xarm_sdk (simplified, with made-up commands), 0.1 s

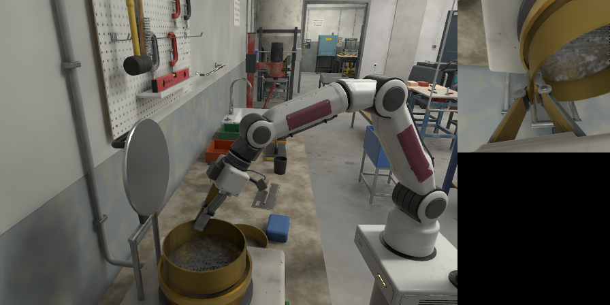R 685 190 1086, 50 15 -85, -29 96 0, 2. Camera 594 842 1540, 2 -93 -37, -100 -2 0
arm.set_servo_cartesian([685.2, 190.2, 1085.7, -179.7, 31.7, -163.0])
arm.set_gripper_position(11)

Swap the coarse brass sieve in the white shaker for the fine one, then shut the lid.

arm.set_servo_cartesian([685.2, 190.2, 1080.7, -180.3, 31.9, -163.3])
arm.set_gripper_position(0)
